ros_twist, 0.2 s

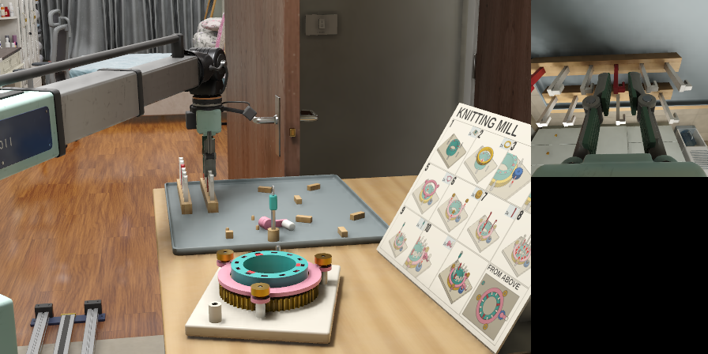R 902 337 80, 0 -1 -100, -63 -77 0, 20. Base. Camera -260 -863 479, 72 64 -24, 66 -75 -1

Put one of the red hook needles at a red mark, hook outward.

twist: {linear: {x: 0.000, y: 0.000, z: 0.000}, angular: {x: 0.00, y: 0.00, z: 0.00}}
gripper: {position: 0.000}
cmd_vel: {linear: {x: 0.000, y: 0.000}, angular: {z: 0.00}}
